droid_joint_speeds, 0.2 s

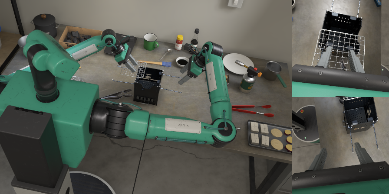R joints 48 81 -30 100 -63 99 -68, 480 -468 284, 0 50 -87, 100 0 0, 70. L joints 63 -1 -56 83 -111 79 -20, 579 -216 198, 0 -64 -77, -100 -1 1, 43. Torso joints 581. Camera -638 -423 1328, 67 7 -74, 18 -98 7

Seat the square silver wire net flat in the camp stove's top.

[0.00, 0.00, 0.00, 0.01, 0.00, 0.00, 0.01, 0.37, 0.15, -0.49, -0.14, -0.60, -0.08, -0.19, -0.05, 0.70, 0.000]
